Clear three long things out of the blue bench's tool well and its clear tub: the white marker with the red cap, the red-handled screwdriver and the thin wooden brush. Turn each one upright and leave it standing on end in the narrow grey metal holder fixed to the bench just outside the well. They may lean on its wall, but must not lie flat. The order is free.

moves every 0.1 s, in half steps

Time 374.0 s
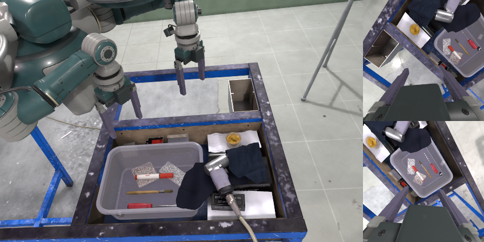C545 R447637386500600500432500427080e404590353 L493643431500600500432500427080e484592485

R500500500500500500460
R498514496500498500460e494498494
R496538490500494500460e491506489
R493562487499486499460e485520483
R491578486500476497463
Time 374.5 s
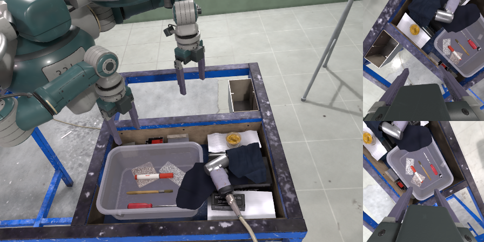C545 R446644385500600500435500424058e403591351 L493643431500600500432500427080e484591485

R493586485500466497500
R493586485500462497500
R495588487498460496500
R496588490498462496500
R497588492498462496500
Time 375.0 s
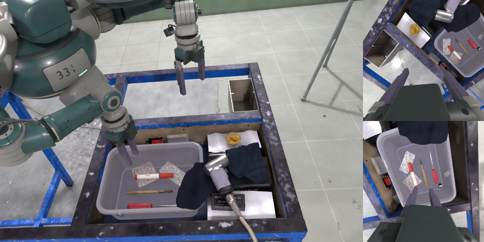C545 R445669381503600500466501406030e399603348 L493643431500600500432500427080e484591485

R497588492498462496500
R497588494498462496500
R500590497498464496500
R501588499498470496500
R500584500498482496500
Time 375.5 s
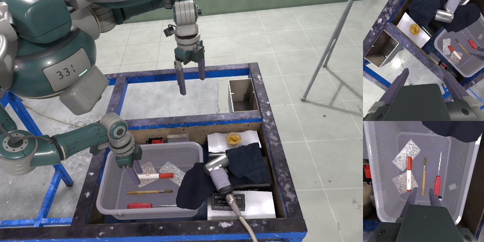C545 R444689380506600500494500400030e397613350 L493643431500600500432500427080e484592485

R499574499499492499500
R500562500
R500546500
R500532500
R500518500
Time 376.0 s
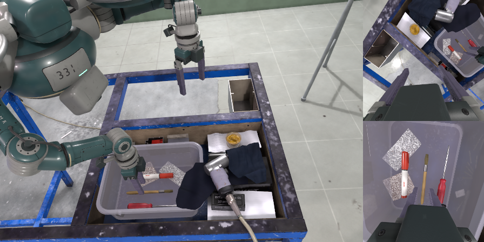C545 R444705380507600500497500400030e397621355 L493643431500600500432500427080e484591485

hold
hold
R501502499
R501518499
R503534500500502500500
R501536501
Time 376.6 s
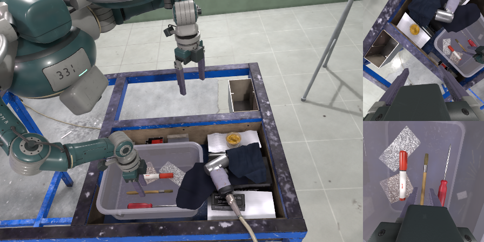C545 R444708380507600500497500400030e397623357 L493643431500600500432500427080e484592485

R503528500
R501516499
hold
hold
R500500500500500500470 L500500500500500500460
L500500500500500500460
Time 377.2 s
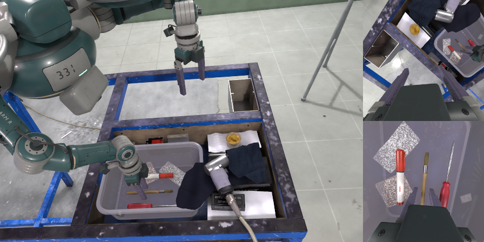C545 R445712380506600500497500400030e397625359 L493643431500600500432500427080e484592485

L500500500500500500460
R500498500
L500500500500500500460
L501500499500498500466
L510506484496494502500
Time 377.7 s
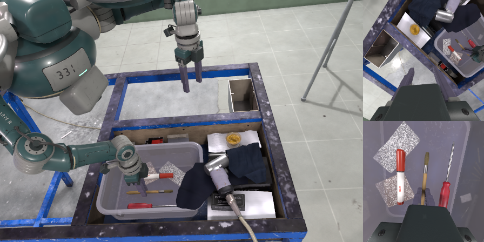C545 R445712380506600500497500400009e397625358 L493643431500600500432500426050e484592485

R501496501 L518514470493488504500
R500474500 L522518460490482504500
R500446500 L522516460487478505500
R501416499501500499500 L520516459486476506500
R506400503501498499500 L522516460486476509500
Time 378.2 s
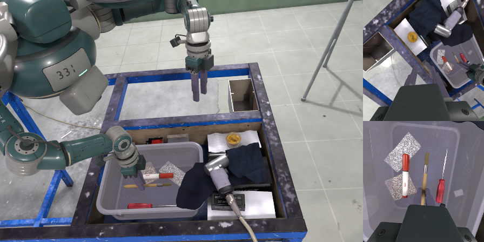C545 R445702380507600500497500400009e397620354 L498647422496600491445491417034e485593480

R516396504503492489500 L522516457486476509500
R527404509505486477500 L522516457486476509500
R539416515508482469500 L520516459486476509500
R550426520509480464500 L522518460485476510500
R560440524508480463500 L522516460486476512500
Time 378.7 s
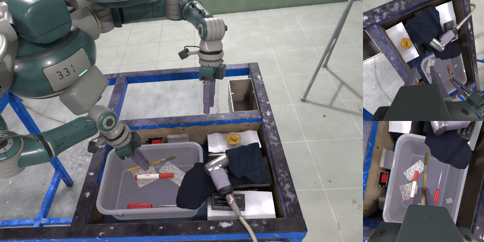C545 R453678383527596506509504400009e393609346 L504652411490597478465476410034e486596475

R569450527506482464500 L519516460489476512500
R574462529503482465500 L513516457489476512500
R577474529503482465500 L506518459488476513500
R573486528502484466500 L494518463488478513500
R567492525502488472500 L484518471490482510500
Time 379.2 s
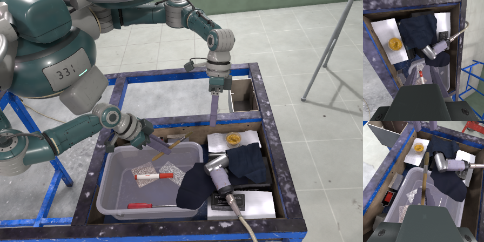C545 R472669390555582517527502404009e395610348 L505656400485592465489463408034e487600470

R559496523502492480500 L473514477492484509500
R550500520501496487500 L463514484492486509500
R530500512 L456510491
L455510495
L462508497
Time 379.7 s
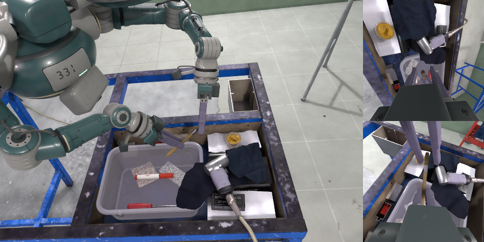C545 R481669394560578519529500404009e400612352 L495659397484590460498459409034e486602473

L476506499e500496506
L489502500e501492501
hold
hold
hold
L500502500500500503466
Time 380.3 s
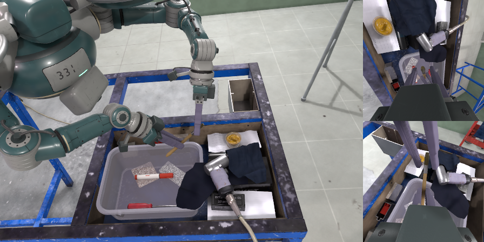C545 R481669394560578519529500404009e399612352 L493660397484590460498459409034e486602474

hold
hold
hold
hold
hold
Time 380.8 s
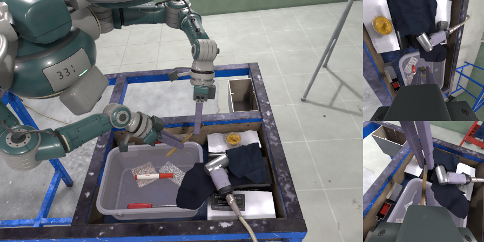C545 R481669394560578519529500404009e399612352 L493660397483590460498459409011e486602474

hold
hold
hold
R500500500500500500531
hold
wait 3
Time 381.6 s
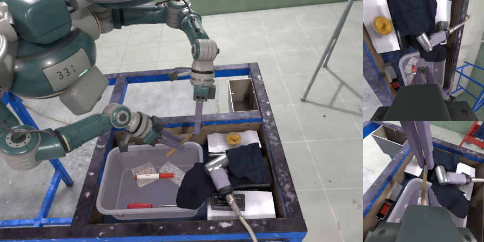C545 R481669394560578519529500404026e399612352 L493660397483590460498459409010e486602474

hold
hold
hold
R493492496 L509498508500500497500
R480474492 L526494522501500493500
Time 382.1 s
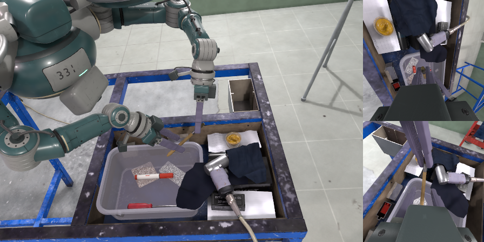C545 R480668393560578519529500404040e399612352 L494660398484590460498459409010e486602474

R459466480497502506500 L545490534504500484500
R438472463495506514500 L556484543508500474500
R425484448493510524500 L562482545511500469500
R422496442492514531500 L565480548512500464500
R425506439489516534500 L566480549513502463500
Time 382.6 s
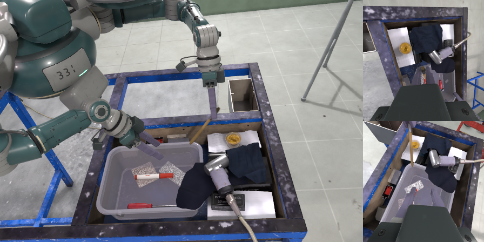C545 R463663382547587510522500402040e392604343 L509656409507594467488467406010e485598480

R425514439488518533500 L566478549515502464500
R427526441487518534500 L568480551515500464500
R432540446487518534500 L566480549515500464500
R442558456487518534500 L566484552515500464500
R454572467487518531500 L565486551516500466500
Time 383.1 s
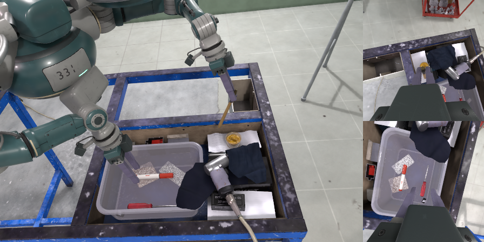C545 R447673369521598494507493401040e389602341 L526651422535591478480485403010e484596486

R467582477485518530500 L565488551518500467500
R477586484484518529500 L563490549518500467500
R486586489488514524500 L562494548516498469500
R491582495492510514500 L556496545515498473500
R496572496496504507500 L550498540511500483500
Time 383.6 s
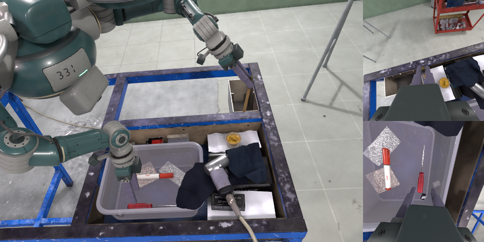C545 R442694366500599483497483401040e398611350 L541649434558581491479504402010e482597489

R499560499 L543498536507500490500
R500546500 L535500528
R501532501 L525500521
R500520500 L516500512
hold
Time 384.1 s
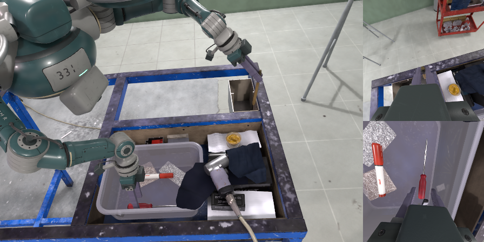C545 R442703366499599483498483401040e399618354 L548649440560580493479507402010e482597490

hold
hold
hold
R503506500 L500524500e501498499
R503514500 L500550500
R500518500 L500574500
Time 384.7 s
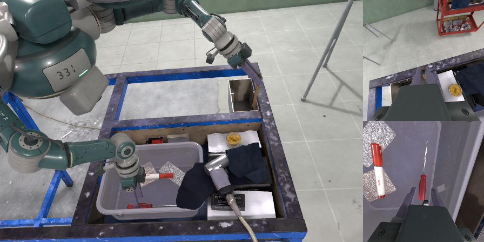C545 R442705366499599483498483401040e399619355 L548653440560580493479507402010e482597490

R501518499 L499586501
R501516499 L499586499
R503514500 L500580500
R501512499 L500568500
R500510500 L500558500
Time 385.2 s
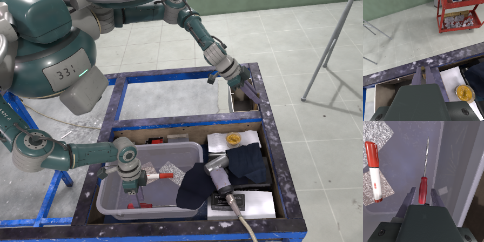C545 R443709366499599483498483401040e399621357 L548674440560580493479507402010e483604486

R500510500 L500540500
R500510500 L499528499
L499514501
hold
L499502501
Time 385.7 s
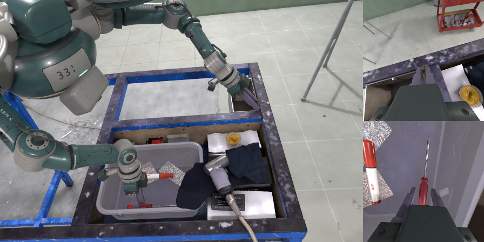C545 R443710366499599483498483401040e399622358 L548680440560580492479506402010e483607484

R500500500500502500500
R500500500
hold
R499500501500500500474 L500502500500500500524
hold
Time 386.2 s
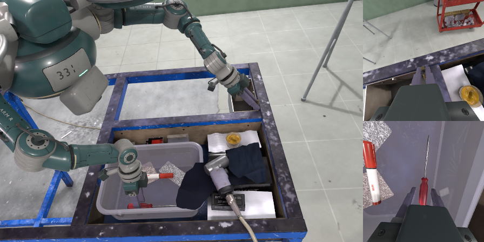C545 R443710366499599483497483402040e400622358 L548680440560579492479506402010e483607484

hold
hold
hold
L500500500
hold
hold
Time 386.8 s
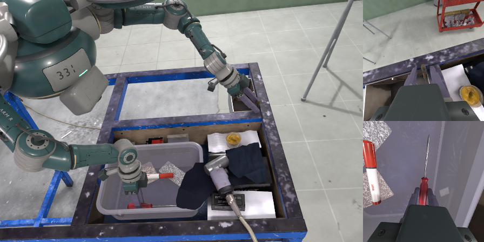C545 R443710366499599483497483402021e399622358 L548681440560580492479506402034e483607484

R499488499500500500490 L496486499
R493464499 L487462499
R489438500 L474446489497500506500
R484416502e482458458 L463442475490500516500
R487404505503496497500 L455450460486500523500
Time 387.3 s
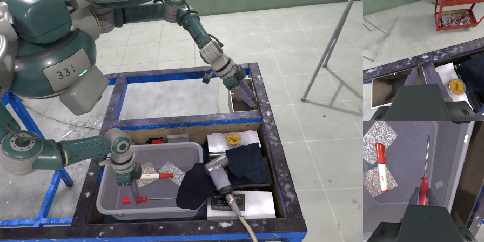C545 R440697366500599483497483401021e397616352 L542670437555583489479501402034e482603488

R496400510507492490500 L451462447485500527500
R510406518509486481500 L448474439484502531500
R523420528514484474500 L449480438482502533500e511488477
R542434537516480471500 L450482436482500533500
R555450541516480471500 L450482436485498533500
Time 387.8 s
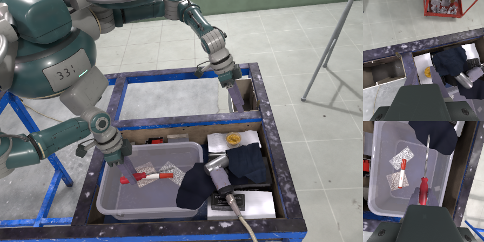C545 R444677371518598493507492401021e391605343 L531664423533592478481483403034e484599484

R566464547515480470500 L448482436487500534500
R572478549513482469500 L448480436487500534500
R572488549513482469500 L446482438487500534500
R572496546511482469500 L446482438487498534500
R569502544509484470500 L444486443488500533500
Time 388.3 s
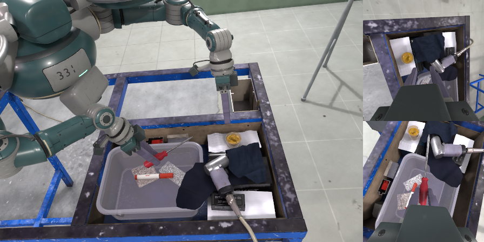C545 R462672383543590509522499402021e393608345 L517659407506594467489467406034e486600475

R563504541508486474500 L439488450489500531500
R556506534507490481500 L434494462491500530500
R549506530504494487500 L431500473492500526500
R533504520 L436506483495500517500e499502507
R516502510 L440510490
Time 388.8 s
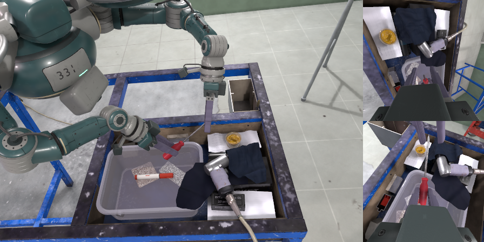C545 R475673392555582517529500404021e398612350 L501658398484590460498459409034e486602472

R504500501 L452510495
L465508499
L482504499
L492502500
L497500500
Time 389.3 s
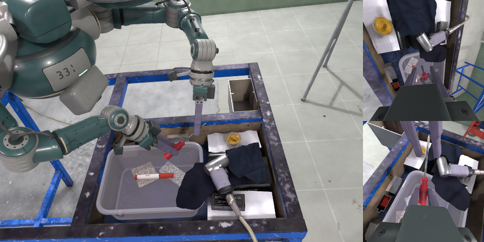C545 R476673392555582517529500404021e398612351 L493660397484590460498459409034e486602474

hold
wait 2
L503502500499500504466
L507506501499500507500
hold
hold
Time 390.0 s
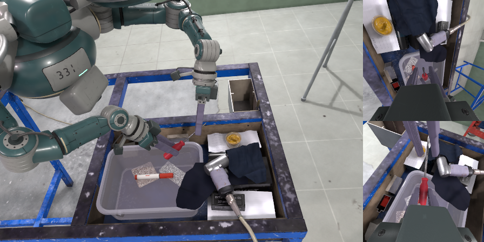C545 R476673392555582517529500404021e398612351 L494661397481589459499458409028e486602473

L500500500
hold
R500500500
hold
hold
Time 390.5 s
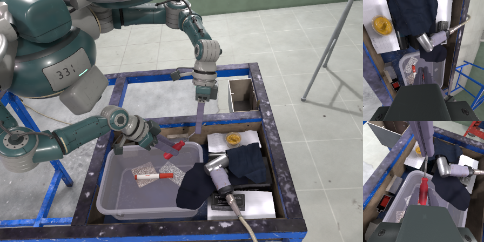C545 R476673392555582517529500404021e398612351 L494661397481589459499458409004e486602473

R500500500500500500513
hold
hold
hold
hold
